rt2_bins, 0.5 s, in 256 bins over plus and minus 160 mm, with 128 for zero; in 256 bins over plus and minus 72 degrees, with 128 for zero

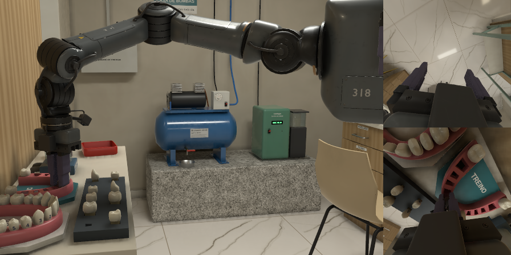R 316 -707 51, 0 0 -100, 7 -100 0, 13. L 321 12 320, 0 0 -100, 0 -100 0, 94. Base. Camera 1015 -56 333, -90 -40 -17, -41 91 0

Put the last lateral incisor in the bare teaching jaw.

0 128 128 127 128 128 128 194 128 128 128 128 128 128 0 128 128 128
